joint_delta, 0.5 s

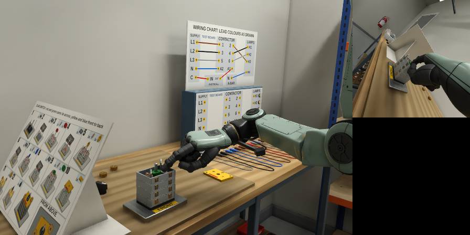R joints 4 -5 97 67 -86 -97, 446 197 88, 19 48 -85, -2 87 49, 0, tips 42 93 113, 36 130 145, 7 48 78, -14 45 71. Torso joints 796. Base. Camera -262 517 399, 91 -37 -19, -38 -93 2

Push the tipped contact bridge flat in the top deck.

R494528468502459482500t500500500i500501500m500500500r500500501 B500500500
